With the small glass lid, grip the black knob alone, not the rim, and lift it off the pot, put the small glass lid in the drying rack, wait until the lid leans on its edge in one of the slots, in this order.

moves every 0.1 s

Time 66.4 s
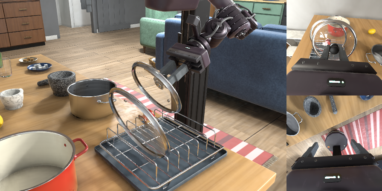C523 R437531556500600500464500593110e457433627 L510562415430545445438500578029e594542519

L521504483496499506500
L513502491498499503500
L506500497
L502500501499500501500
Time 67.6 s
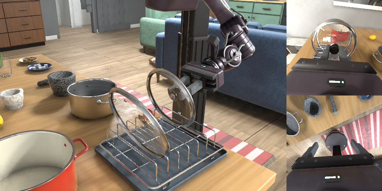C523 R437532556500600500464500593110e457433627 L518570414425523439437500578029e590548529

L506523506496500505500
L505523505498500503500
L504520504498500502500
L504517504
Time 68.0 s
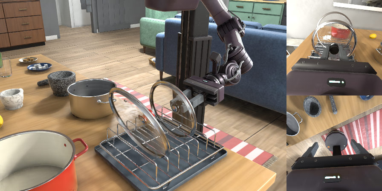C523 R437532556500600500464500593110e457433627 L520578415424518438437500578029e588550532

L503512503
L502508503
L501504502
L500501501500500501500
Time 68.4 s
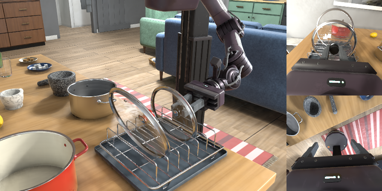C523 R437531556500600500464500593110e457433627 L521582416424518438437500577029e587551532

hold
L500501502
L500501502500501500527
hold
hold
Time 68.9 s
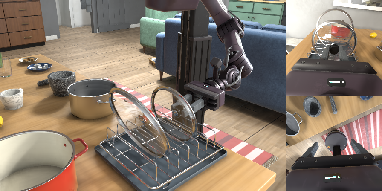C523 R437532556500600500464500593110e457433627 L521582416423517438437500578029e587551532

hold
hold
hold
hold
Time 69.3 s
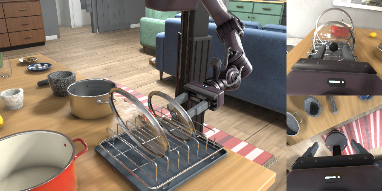C523 R437532556500600500464500593110e457433627 L520582416423518438437500578056e587551532

hold
L502500501500500500514
L505499504
L509498508
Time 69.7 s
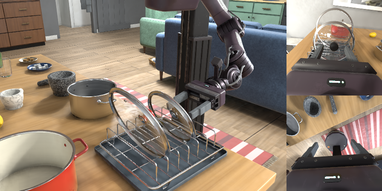C523 R437532556500600500464500593110e457433627 L522582417423518438437500578070e588551532

L516496514
L522492518
L525484520
L524478521
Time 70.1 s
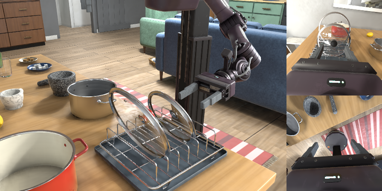C523 R437531556500600500464500593110e457433627 L531577425423518438437500578070e592547540

L521476518
L517477515
L513482511
L509488507
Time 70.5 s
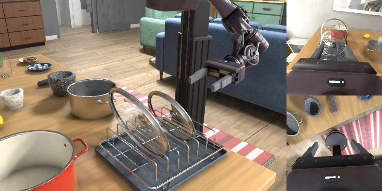C523 R437532556500600500464500593110e457433626 L538568430424518438437500578070e597543548

L504495504
hold
hold
hold
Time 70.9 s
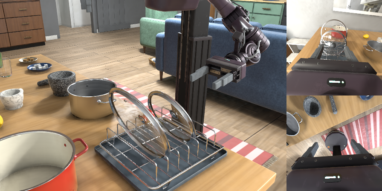C523 R437532556500600500464500593110e457433626 L539567431423518438437500578070e597542549

hold
hold
hold
hold
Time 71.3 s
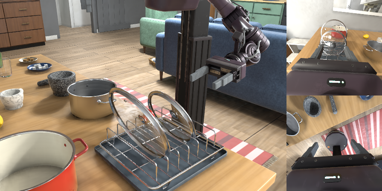C523 R437532556500600500464500593110e457433627 L539567431423518438437500578070e597542549

hold
hold
hold
hold
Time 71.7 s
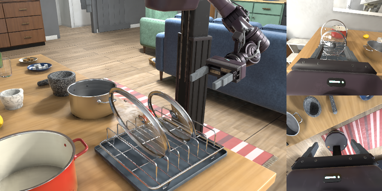C523 R437532556500600500464500593110e457433627 L539567431423518438437500578070e597542549

hold
hold
hold
hold
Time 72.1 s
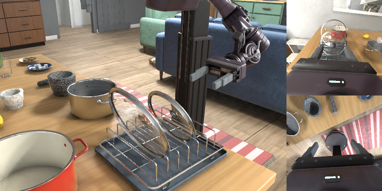C523 R437532556500600500464500593110e457433627 L539567431423518438437500578070e597542549

hold
hold
hold
hold
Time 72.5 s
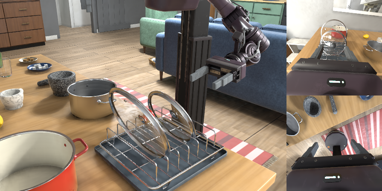C523 R437532556500600500464500593110e457433627 L539567431423518438437500578070e597542549

hold
hold
hold
hold
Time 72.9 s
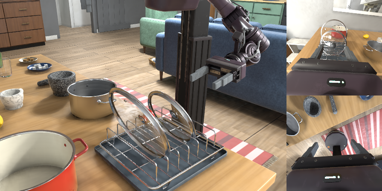C523 R437532556500600500464500593110e457433627 L539567431423518438437500578070e597542549

hold
hold
hold
hold
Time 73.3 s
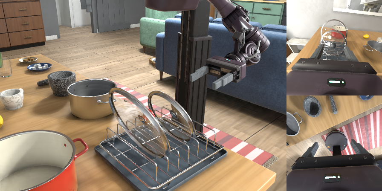C523 R437532556500600500464500593110e457433627 L539567431423518438437500578070e597542549

done
